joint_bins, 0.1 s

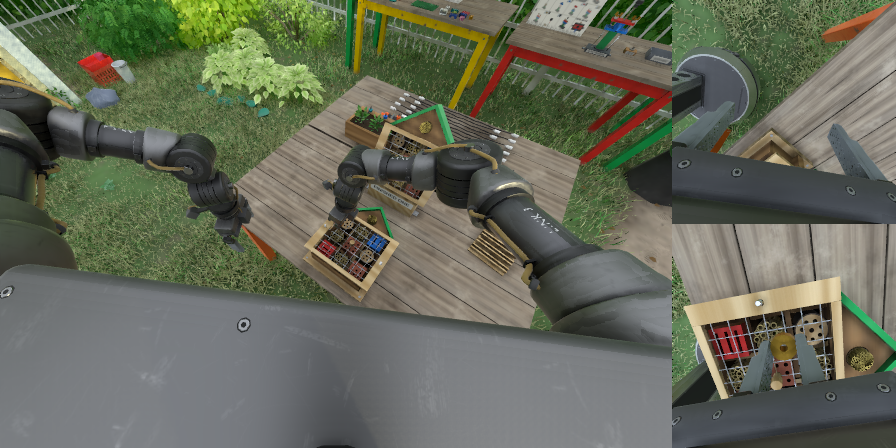R joints 72 -5 -108 66 -61 -11 -82, 504 40 154, 5 11 -99, 89 -45 0, 27. L joints 89 48 -123 121 -60 -17 72, 391 325 231, 0 0 -100, 100 7 0, 110. Torso joints 910. Base. Camera 115 8 847, 48 6 -88, 12 -99 0

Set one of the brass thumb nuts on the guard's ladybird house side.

125 120 125 115 131 132 120 39 128 128 128 128 128 128 129 255 128 128 128 128
